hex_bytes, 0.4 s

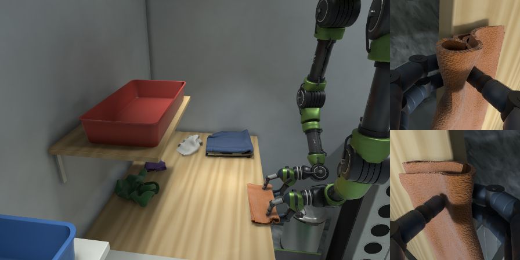R 345 787 1000, -66 75 9, 72 66 -20, 21, tips 0 -19 146, 12 20 146, -12 18 147. L 319 787 833, -67 74 9, -73 -67 10, 16, tips 0 17 146, 12 -17 147, -12 -15 147. Base. Camera 806, 0 43 90, 100 0 0

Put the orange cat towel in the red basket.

8047F67F6800800800FFF8008507FD8007B98028007AF7FF800800800800800800FFF8007DF80B80084C80680085380A800800800
